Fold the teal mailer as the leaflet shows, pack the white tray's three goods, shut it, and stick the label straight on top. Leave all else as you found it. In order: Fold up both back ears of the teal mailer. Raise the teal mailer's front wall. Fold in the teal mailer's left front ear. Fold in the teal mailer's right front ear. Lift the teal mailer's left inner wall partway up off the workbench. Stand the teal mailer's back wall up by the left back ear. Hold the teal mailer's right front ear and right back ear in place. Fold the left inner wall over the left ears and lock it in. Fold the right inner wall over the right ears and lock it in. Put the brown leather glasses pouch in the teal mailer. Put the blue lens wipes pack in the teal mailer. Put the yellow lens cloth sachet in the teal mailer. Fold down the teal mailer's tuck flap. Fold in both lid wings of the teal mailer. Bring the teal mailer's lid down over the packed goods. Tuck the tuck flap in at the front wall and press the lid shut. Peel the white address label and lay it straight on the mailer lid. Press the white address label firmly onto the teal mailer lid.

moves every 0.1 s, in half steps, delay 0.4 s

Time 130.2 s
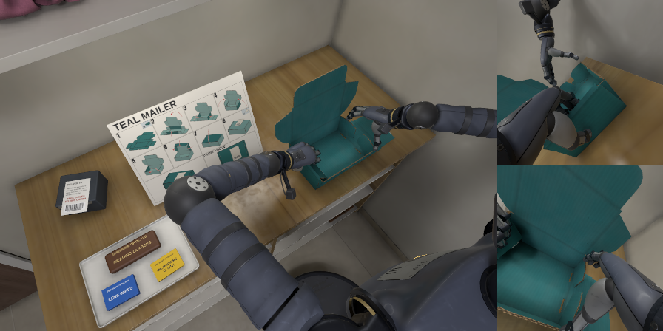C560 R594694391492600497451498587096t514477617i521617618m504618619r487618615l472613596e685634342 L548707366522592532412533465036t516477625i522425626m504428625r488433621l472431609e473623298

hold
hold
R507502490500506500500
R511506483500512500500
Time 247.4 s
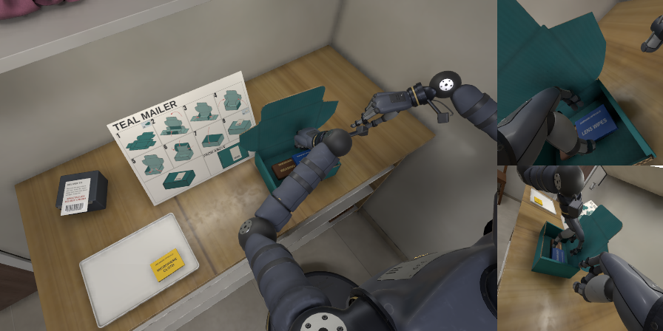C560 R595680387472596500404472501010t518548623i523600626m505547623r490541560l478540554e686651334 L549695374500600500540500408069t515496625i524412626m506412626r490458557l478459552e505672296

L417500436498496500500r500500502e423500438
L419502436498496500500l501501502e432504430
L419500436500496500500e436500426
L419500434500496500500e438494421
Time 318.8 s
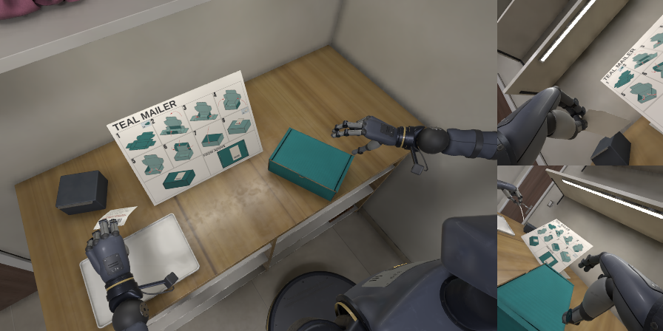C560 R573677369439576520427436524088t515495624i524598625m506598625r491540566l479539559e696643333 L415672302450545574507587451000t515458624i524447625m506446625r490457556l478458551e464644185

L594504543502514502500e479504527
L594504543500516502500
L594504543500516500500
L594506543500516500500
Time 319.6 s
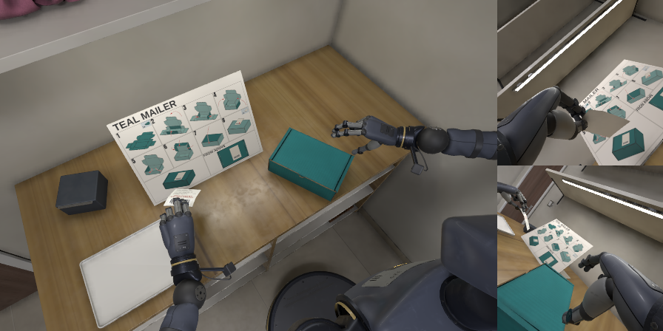C560 R573677369439576520427436524088t515495624i524598625m506598625r491540566l479539559e696643333 L457674317466544583494587451000t515458624i523447626m506447625r490457556l478458551e459643191

L594504543502514502500
L594504543500514502500
L594504541500516502500
L594504541500516502500
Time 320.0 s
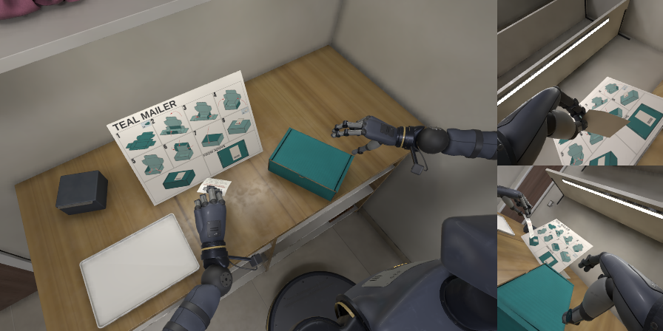C560 R573677369439576520427436524088t515495624i524598625m506598625r491540566l479539559e696643333 L477675327475544586488587452000t515458624i523447626m506447625r490457556l478458551e451643206

L594504541500514502500e500512618
L594504543500514502500
L594504543500514502500
L594504541500514502500
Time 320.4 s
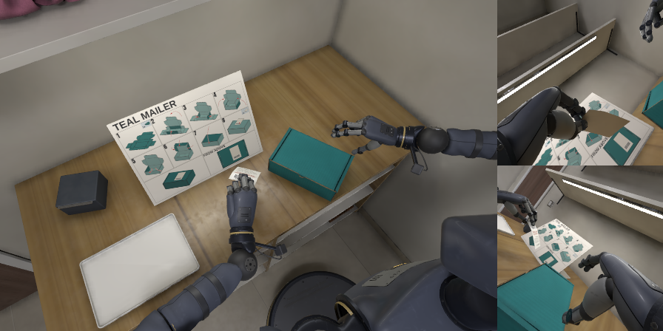C560 R573677369439577520427436524088t515495624i524598625m506598625r491540566l479539559e696643333 L498676336484543589481587455000t515458624i523447626m506447625r490457556l478458551e446645229

L592506541502514502500e533516604
L592504541502516500500e541510600
L594504541500516500500
L594504543500514502500
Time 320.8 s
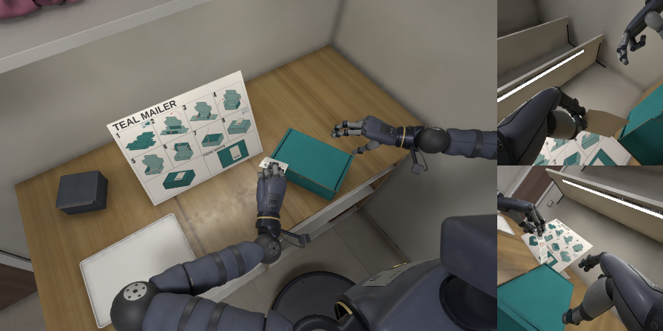C560 R573677369439577520427436524088t515495624i524598625m506598625r491540566l479539559e696643333 L519677345492543590475587457000t515458624i523447626m506447625r490457556l478458551e448649254

L594506541500514502500t501493497
L578504534500512502500t502492497i499504498m499505497
L541500518t502490497i499505498
L510498505500502500500t502492498i499504499
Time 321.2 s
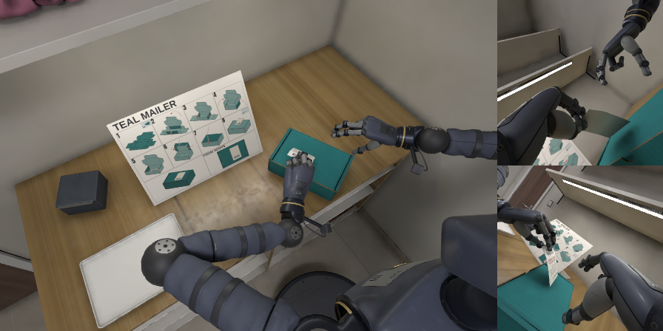C560 R573677369439577520427436524088t515495624i524598625m506598625r491540566l479539559e696643333 L540678355502542591470587460000t515458624i523447626m506447625r490457556l478458551e456652276

Lt501494499i500503499m500503499
Lt501494498
Li499504498
Lm500504498
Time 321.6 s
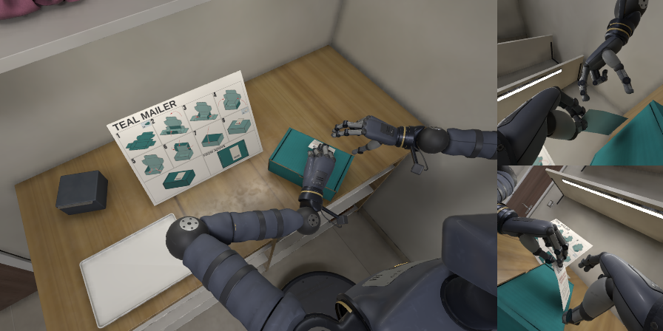C560 R573677369439576520427436524088t515495624i524598625m506598625r491540566l479539559e696643333 L554679361507543590466586462000t515458624i524447625m506447624r490457556l478458551e466655289

L498502498500496498500
L496502498498492496500e504502506
L498506500496494496500
L500512502
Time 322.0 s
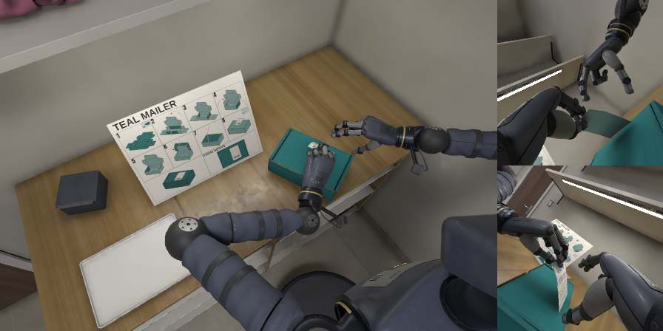C560 R573677369439576520427436524088t515495624i524598625m506598625r491540566l479539559e696643333 L553679361508542590466586462000t515458624i524446625m506446625r490457556l478458551e466655289

L500520500
L498526494
L495528490
L491530487
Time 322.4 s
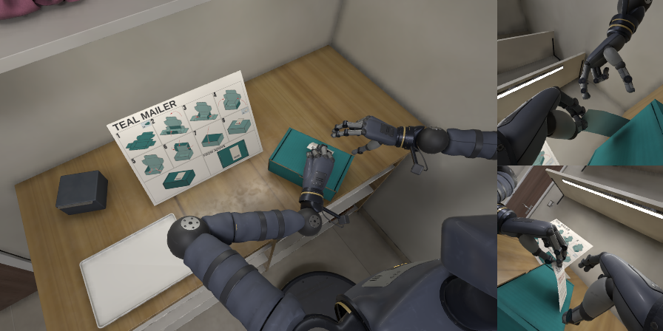C560 R573677369439576520427436524088t515495624i524598625m506598625r491540566l479539559e696643333 L553680361505544590470586460000t515458624i523446625m506447625r490457556l478458551e467656290

L491530485
L493532486
L493528490
L494524492e500508496
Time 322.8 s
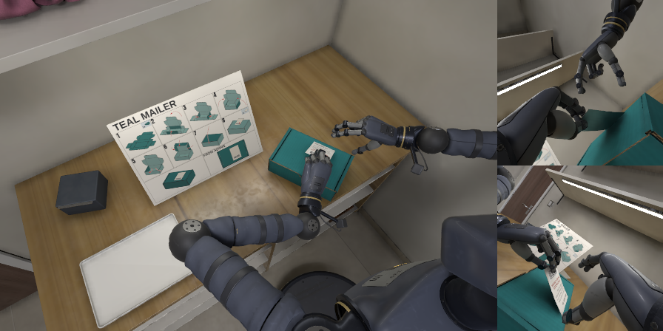C560 R573677369439576520427436524088t515495624i524598625m506598625r491540566l479539559e696643333 L552685359505544590470586460000t515458624i523446625m506447625r490457556l478458551e467659289

L498514496
hold
L500500500
hold
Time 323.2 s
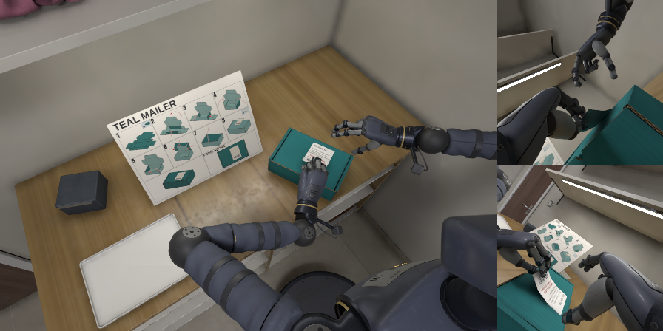C560 R573677369439576520427436524088t515495624i524598625m506598625r491540566l479539559e696643333 L550692356505544590470586460000t515458624i523446625m506447625r490457556l478458551e466663286

hold
L500500500
R488504505
R459512520
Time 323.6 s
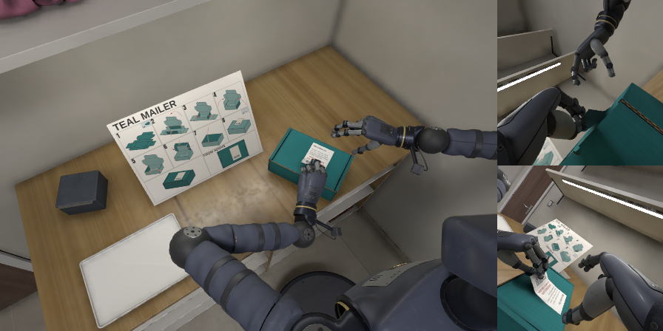C560 R573677369439576520427436524088t515495624i524598625m506598625r491540566l479539559e696643333 L550693356505544590470586460000t515458624i523446625m506447625r490457556l478458551e466663286

R432520534
R422522540
R428524536500502500500
R447530525
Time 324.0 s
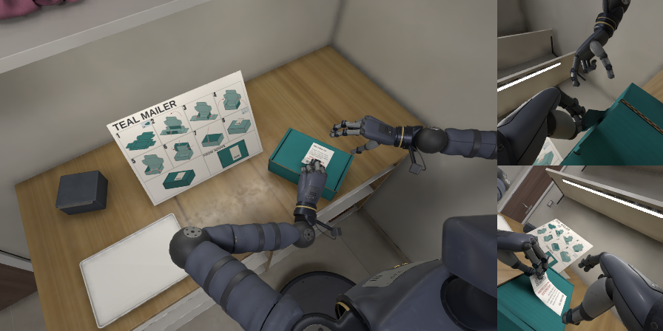C560 R571678369439576520427436524088t515495624i524598625m506598625r491540566l479539559e695643334 L550693356505544590470586460000t515458624i523446625m506447625r490457556l478458551e466663286

R467536516
R487532509
R498524504
hold
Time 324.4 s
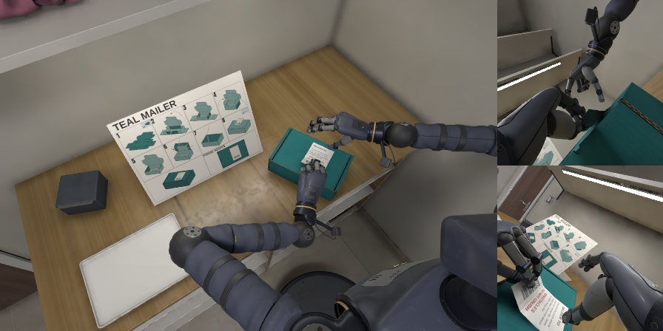C560 R555683377439577520427436524088t515495624i524598625m506598625r491540566l479539559e682651346 L550693356505544590470586460000t515458624i523446625m506447625r490457556l478458551e466663286

Rt500496500 Lt502493498m500505498
Lt502492497m500505497
Rt500494499 Lt501493498
Rt500493498 Lt501496498i500502499m499503498
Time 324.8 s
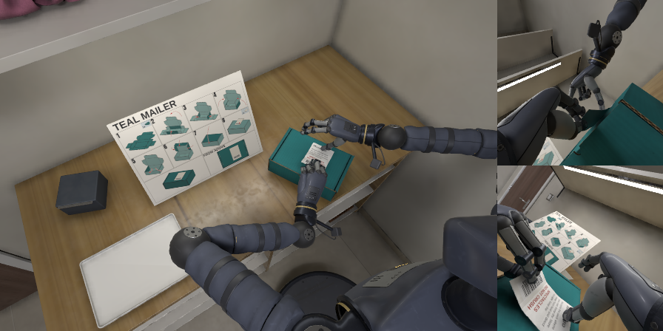C560 R553688379439577521427436524085t515499625i524598625m506598625r491540566l479539559e677656348 L550693356505544590470586460000t515458624i523446625m506447625r490457556l478458551e466663286

Rt500492498 Lt500499500i500501500m499500500
Rt500491498 Lt500501500i500499500m500498500
Rt499491498 Lt500503500i500497500m500497500
R498514502t499490498 Lt500504500i500496500m500496500
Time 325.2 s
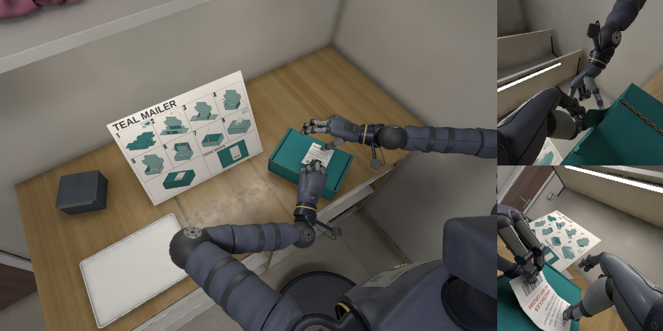C560 R553688379440577520427436525084t515499626i524598625m506598625r491540566l479539559e677655348 L550693356505544590470586460000t515458624i524446625m507447624r490457556l478458551e466663286

Lt500508500i500494500m500493501r500501501l500501501
Rt500489497 Lt500509500i500494500r500501502
Lt499508500i500496500m500495501r500502506l500501504
Rt500488497 Lt499506500r500501504l500501504
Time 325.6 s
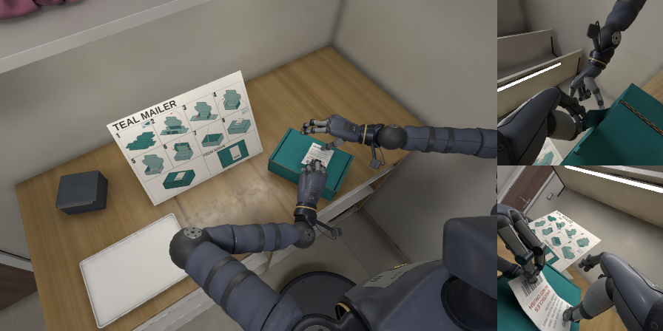C560 R553688379440577520427436524085t515498625i524598625m506598625r491540566l479539559e677655348 L550693356505544590470586460001t515460624i524444625m506445624r490457556l478458551e466663286

Rt500488497 Lm500499500r500502507l501501506
Rt500487497
Rt500487497 Lt498501500r500501504l501501504
Rt500486497 Lr500500502l500500502
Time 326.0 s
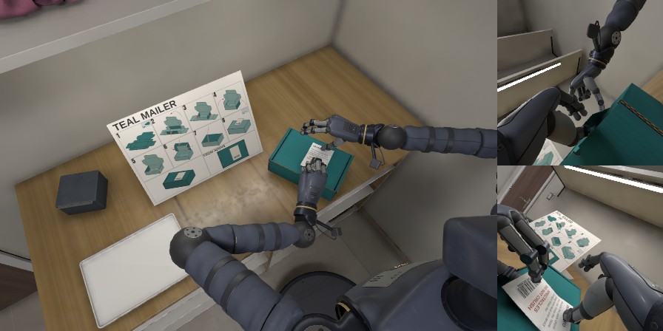C560 R553688379440577520427436524085t515498624i524598625m506598625r491540566l479539559e677656348 L550693356505544590470586460016t516469624i524438625m506438625r490458559l478460553e466663286

Lt498500500
Ll500500501
Rt500486496 L498500500t498499500
Rt500485496 L498496500
L498494500
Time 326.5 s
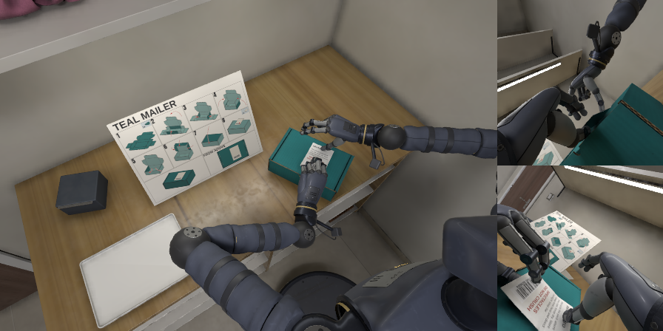C560 R552687379439577521427436524086t515497625i524598625m506598625r491540566l479539559e677656348 L550693356505544590470586460018t516471624i524438625m506438625r490460565l479461559e466663286

Rt500484495 L498494496t498499500
L498496492t500499500
L501500490t501499500
Rt501484495 L501502486
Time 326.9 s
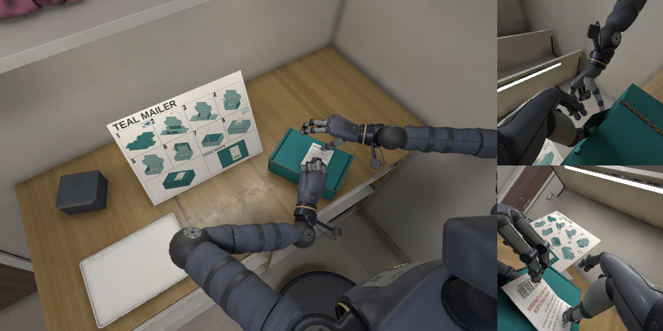C560 R552687379439577520427436524086t515497625i524598625m506598625r491540566l479539559e677656348 L550692356505544590470586460017t515470624i524438625m506438625r490460566l479461560e466663286

L499500482
L497500476
Rt501485496 L498502466
Rt501486496 L484512463
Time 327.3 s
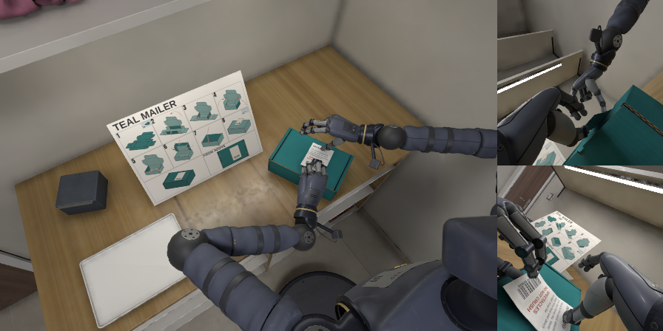C560 R552687379439577521427436524087t515497624i524598625m506598625r491540566l479539559e677656348 L550692353505544590470586460016t514469624i524438625m506438625r490460566l479461560e465663285

L451536471e470500454
Rt501487496 L435558484e470498452
L460564498e491516474
R498514500t502487496 L494552508e507534488
